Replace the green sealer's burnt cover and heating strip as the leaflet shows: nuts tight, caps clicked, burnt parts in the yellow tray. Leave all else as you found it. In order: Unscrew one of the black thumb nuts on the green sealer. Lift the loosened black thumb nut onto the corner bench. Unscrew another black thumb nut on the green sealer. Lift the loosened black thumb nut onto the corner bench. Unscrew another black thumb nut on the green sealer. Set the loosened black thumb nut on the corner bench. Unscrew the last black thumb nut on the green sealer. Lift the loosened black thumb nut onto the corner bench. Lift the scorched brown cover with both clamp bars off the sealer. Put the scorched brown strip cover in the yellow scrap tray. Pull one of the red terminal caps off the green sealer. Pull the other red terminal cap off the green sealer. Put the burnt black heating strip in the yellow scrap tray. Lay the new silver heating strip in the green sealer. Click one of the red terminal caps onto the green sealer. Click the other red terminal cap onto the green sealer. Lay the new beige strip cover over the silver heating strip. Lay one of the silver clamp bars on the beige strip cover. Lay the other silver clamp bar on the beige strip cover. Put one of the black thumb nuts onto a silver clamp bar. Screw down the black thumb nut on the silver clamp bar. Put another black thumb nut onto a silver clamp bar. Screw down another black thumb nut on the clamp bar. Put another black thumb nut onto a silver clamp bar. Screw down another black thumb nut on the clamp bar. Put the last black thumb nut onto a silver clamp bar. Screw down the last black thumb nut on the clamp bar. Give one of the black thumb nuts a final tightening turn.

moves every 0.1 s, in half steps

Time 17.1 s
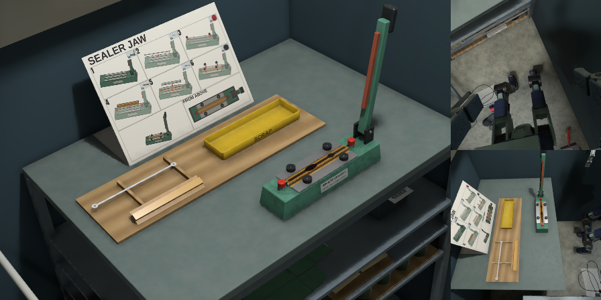C538 R641723563500600500589500546138e652629480

R500500500500500500460
R493506497500518500460
R482514491500544500460
R469522485500570500460
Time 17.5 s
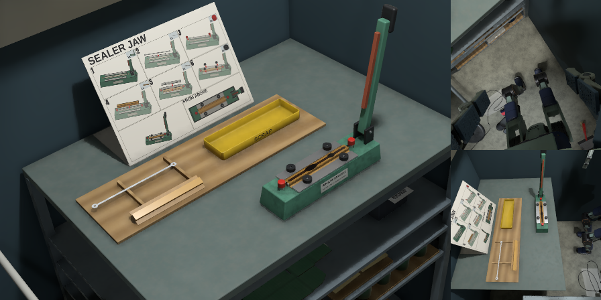C538 R638725562500600500597500525114e652629480

R461528480500590500460
R459532479500602500460
R457532478502604501460
R457532478501604503460
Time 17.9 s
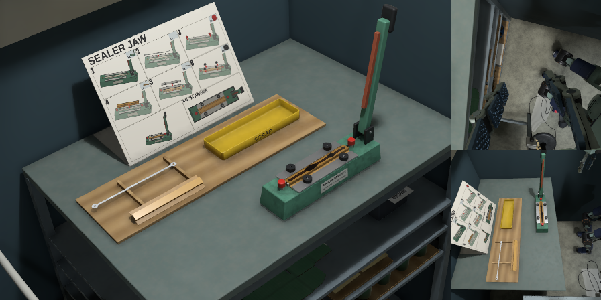C538 R629732557500600500588500452056e651629479

R457532478501606503473
R457530478499604502500
R457530478500604500500
R457532478500604500500
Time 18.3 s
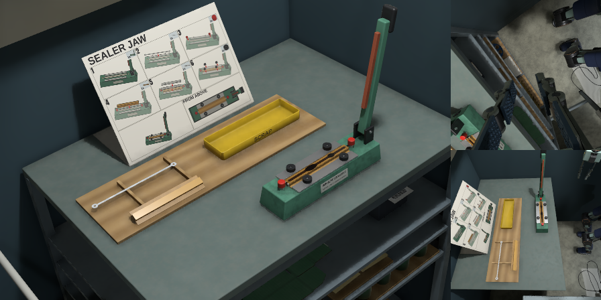C538 R621738553500600500536500407036e649629480

R456532480501604503500
R459532479501604503500
R461528480499598502500
R468524483499580502500
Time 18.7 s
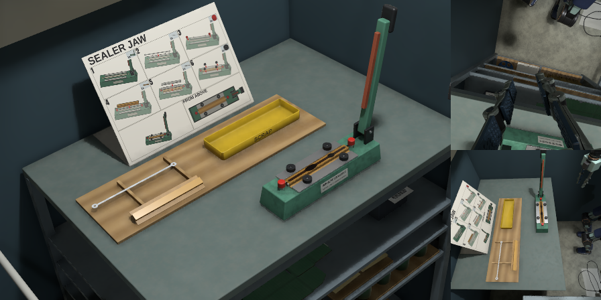C538 R611746548500600500455500410036e647629482

R477518488500560500500
R487508495500534500500
hold
hold
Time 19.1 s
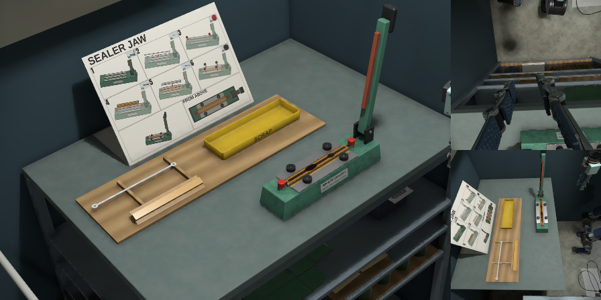C538 R609748547500600500437500422036e645630483

R500500500
B503502501
B510507505
B519513510
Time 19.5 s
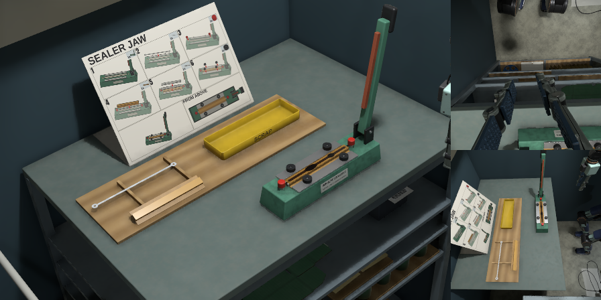C538 R605747548500600500438500421036e643630484

R497502501 B528520514
B537526518
B543530520
B548533523
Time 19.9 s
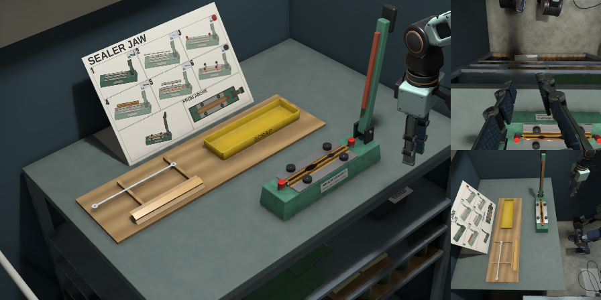C538 R582748554500600500443500418036e626630492

B549535524
B549535525
B549535525
B546532523
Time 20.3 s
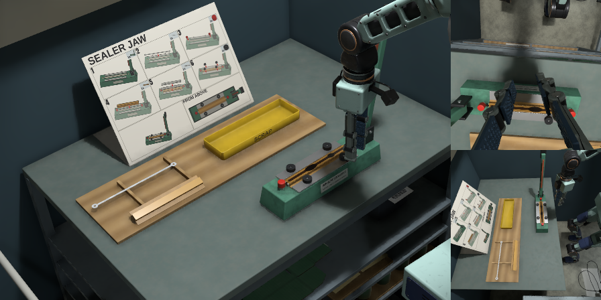C538 R551748560500600500449500414036e600630501

B541529520
B534524516
B526518513
B517512509
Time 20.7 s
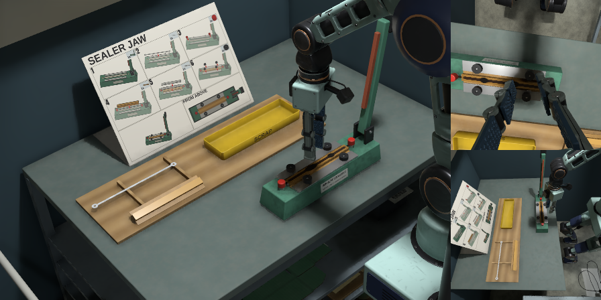C538 R531748563501600500453500412036e581630507

B508505504
hold
hold
hold
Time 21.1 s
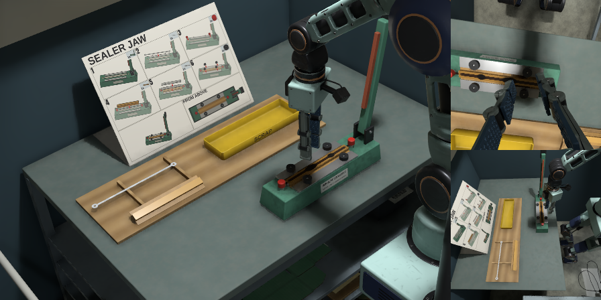C538 R531748563500600500454500411036e579630507

hold
hold
R497518501
R496536500
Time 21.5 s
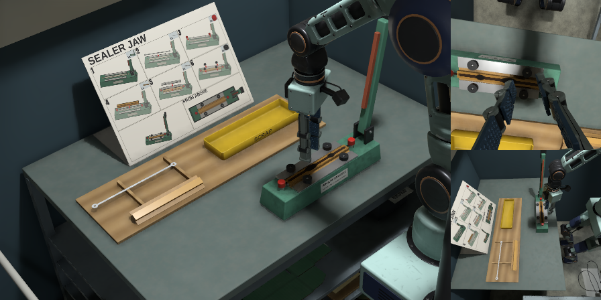C538 R530750563500600500454500411036e578630508

R493550501500498500500
R493550501
R496542500
R497530501
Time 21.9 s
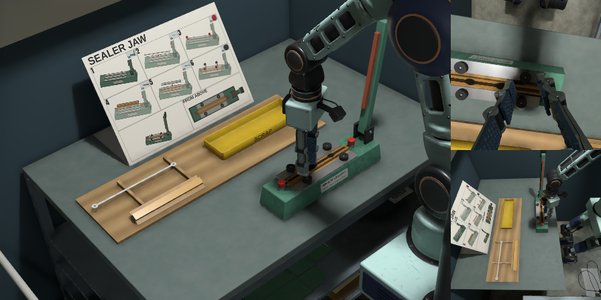C538 R529760563500600500454500411036e574632514

R498514499
hold
hold
hold
hold
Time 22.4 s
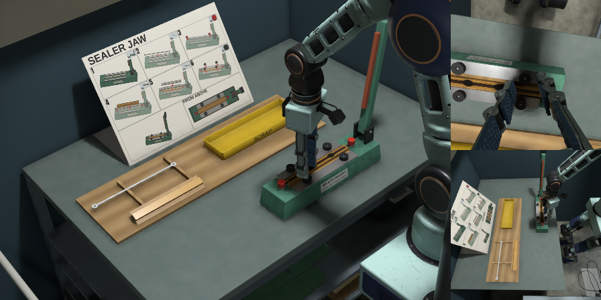C538 R529761563500600500454500411036e573632515

R501518503
R501534503
R502536501
R500528500
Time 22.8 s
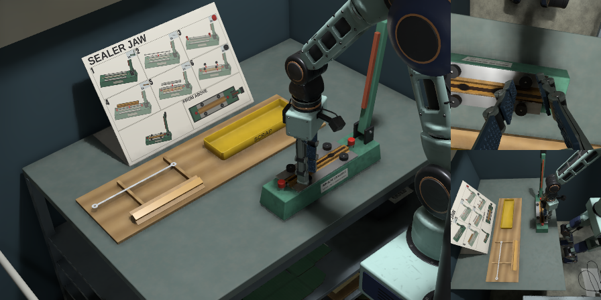C538 R529767563500600500454500411036e571634518

R500514500
R500504500
hold
R500500500500500500475
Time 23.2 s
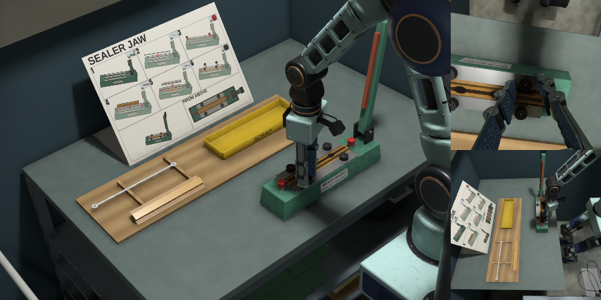C538 R529768563500600500454500411036e570634519

hold
hold
hold
hold
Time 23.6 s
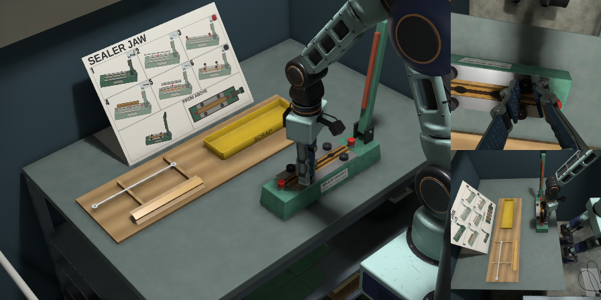C538 R529768563500600500454500411020e570634519

hold
hold
hold
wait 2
R500500500500450500500
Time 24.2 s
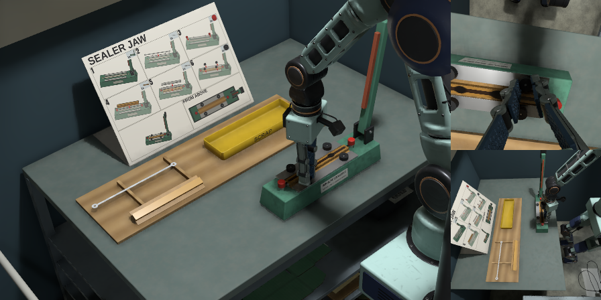C538 R529768563500600500454500411019e570634519

R500500500500400500500
R500500500500382500500
R500500500500382500500
R500500500500382500500
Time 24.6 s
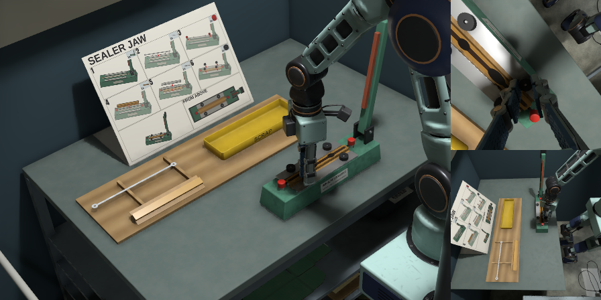C538 R529768563500600500533500406019e572634521

R500500500500380500500e517502516
R500500500501382498500
R500500500501380498500
R500500500501380498500
